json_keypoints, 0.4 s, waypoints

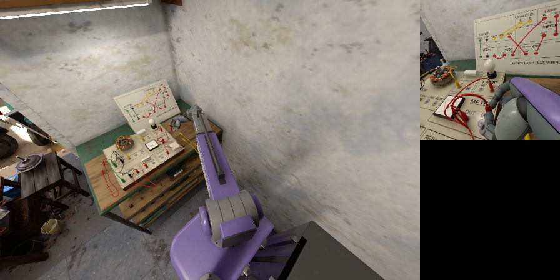R 699 -142 972, -10 73 -68, 99 0 -14, 0, tips 19 38 104, 20 58 104, 7 32 69, -8 28 64, -17 31 56. Base. Head -42 50. Camera 13 118 1673, 48 -43 -76, -67 -74 0
{"arm": {"points": [711.0, -229.9, 1053.0, 689.4, -142.2, 973.4, 709.2, -142.1, 970.6], "thumb": [18.7, 37.9, 103.6], "index": [20.3, 58.1, 103.8], "middle": [7.1, 32.3, 69.3], "ring": [-7.9, 28.3, 64.2], "little": [-17.1, 30.8, 56.3]}, "base": [0.0, 0.0, 0.000], "head": [-0.734, 0.866]}

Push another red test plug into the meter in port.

{"arm": {"points": [709.9, -229.2, 1035.8, 687.1, -141.3, 956.7, 707.3, -141.2, 953.6], "thumb": [20.3, 45.4, 99.1], "index": [20.1, 53.6, 101.3], "middle": [7.0, 32.3, 69.8], "ring": [-8.1, 28.4, 62.7], "little": [-16.5, 30.8, 57.7]}, "base": [0.1, 0.1, 0.000]}
